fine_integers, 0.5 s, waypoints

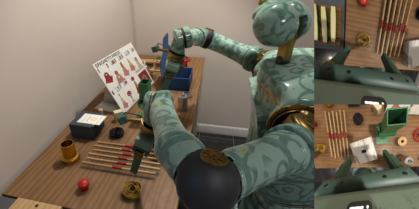R 499 -129 242, 34 6 -94, 18 -98 1, 92. L 495 215 159, 31 -3 -95, -9 -100 0, 92. Base. Camera 301 716 659, 23 -83 -50, -97 -25 -3
49944,-12880,24213,-30556,-2818,-5425,9200,49495,21478,15919,30865,-1365,4892,9200,0,0,0

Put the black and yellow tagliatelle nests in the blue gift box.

58186,-6711,19084,-30657,-2028,-5683,9200,51018,22316,11476,31018,-689,4698,9200,-8,-11,-4
